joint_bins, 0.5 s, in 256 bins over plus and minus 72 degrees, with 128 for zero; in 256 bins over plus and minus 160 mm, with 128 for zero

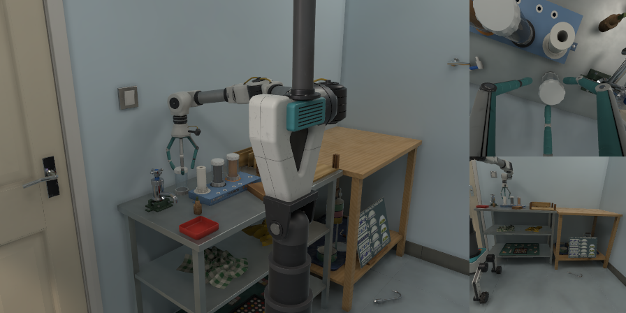R joints 89 24 -100 42 -83 81 117, 719 -197 924, 0 0 -100, 17 99 0, 76, tips 0 -45 199, 39 22 200, -38 22 199. Torso joints 401. Base. Camera -605 840 1506, 67 -68 -30, -72 -69 -1

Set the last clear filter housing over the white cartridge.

128 127 128 128 128 128 129 111 128 128 128 128 128 128 128 128 128 128 128 128 128
